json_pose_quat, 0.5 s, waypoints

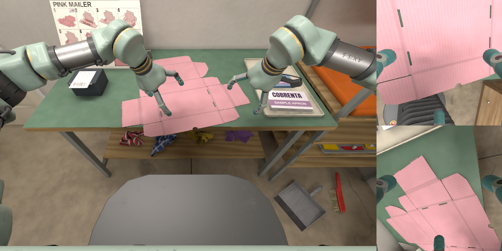R 548 -215 134, 38 3 -92, -63 74 -23, 125, tips 0 -70 146, 61 35 147, -61 35 147. L 555 79 112, 22 -31 -92, 57 -73 38, 127, tips 0 72 146, 62 -36 147, -62 -36 147. Base. Head 0 52. Camera 101 -1 525, 61 0 -79, 0 -100 0
{"right": {"position": [0.548, -0.215, 0.134], "rotation": [0.186, -0.356, 0.914, -0.055], "gripper": 0.125, "thumb": [0.000, -0.070, 0.146], "index": [0.061, 0.035, 0.147], "middle": [-0.061, 0.035, 0.147]}, "left": {"position": [0.555, 0.079, 0.112], "rotation": [0.186, 0.928, 0.319, 0.057], "gripper": 0.127, "thumb": [0.000, 0.072, 0.146], "index": [0.062, -0.036, 0.147], "middle": [-0.062, -0.036, 0.147]}, "base": [0.000, 0.000, 0.000], "head": [0.000, 0.908]}

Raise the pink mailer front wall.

{"right": {"position": [0.692, -0.163, 0.115], "rotation": [0.307, -0.576, 0.752, -0.095], "gripper": 0.109, "thumb": [0.000, -0.063, 0.147], "index": [0.053, 0.031, 0.147], "middle": [-0.053, 0.030, 0.147]}, "left": {"position": [0.628, 0.154, 0.107], "rotation": [0.303, 0.790, 0.523, 0.096], "gripper": 0.112, "thumb": [0.000, 0.066, 0.147], "index": [0.054, -0.032, 0.147], "middle": [-0.054, -0.032, 0.147]}}
